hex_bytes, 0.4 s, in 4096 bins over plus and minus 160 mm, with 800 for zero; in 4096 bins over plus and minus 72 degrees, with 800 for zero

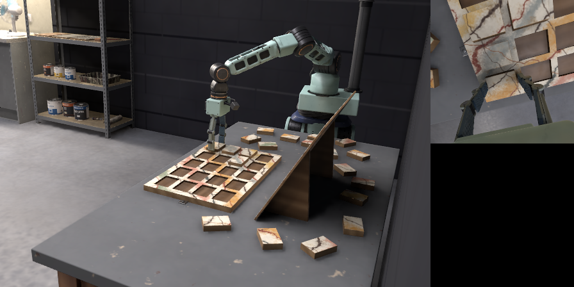R 28 556 1594, 0 100 -1, -44 -1 -90, 82. Base. Camera 599, 1 33 94, 100 -4 0

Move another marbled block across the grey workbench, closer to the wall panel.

8A57276C97FF7EC7A85C5800800800
